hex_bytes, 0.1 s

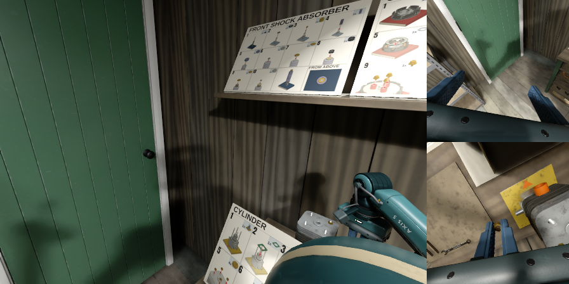R 405 454 432, 0 100 -1, -50 1 87, 12. L -468 195 -46, -20 53 83, 91 41 -5, 110. Base. Head -50 17. Camera 694, 0 29 96, 100 0 0

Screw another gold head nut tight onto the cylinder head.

7E792D7B6806802711FFC800800800800800800000800800800800800
